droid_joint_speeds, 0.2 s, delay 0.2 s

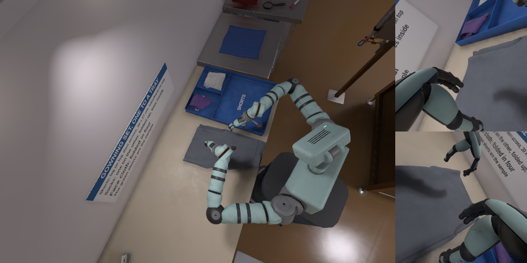R joints 85 58 -56 118 96 -82 59, 490 -62 122, 0 0 -100, 71 70 0, 64, tips 12 1 104, 18 77 105, 3 77 105. L joints 83 61 -56 115 87 -96 81, 550 140 117, 5 10 -99, -95 30 -2, 64, tips 13 -1 105, 18 -78 105, 3 -77 106. Torso joints 184. Base. Camera 337 407 1213, 29 -27 -92, -82 -57 -10

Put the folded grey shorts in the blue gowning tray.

[0.10, -0.33, -0.24, -0.27, -0.36, -0.22, 0.73, 0.19, 0.000, 0.000, 0.000, 0.000, 0.000, 0.000, 0.000, 0.000, 0.000, -0.05, 0.08, -0.15, 0.25, -0.09, -0.23, 0.86, 0.19, 0.000, 0.000, 0.000, 0.000, 0.000, 0.000, 0.000, 0.000, 0.000, 0.000, 0.000, 0.000, 0.00]
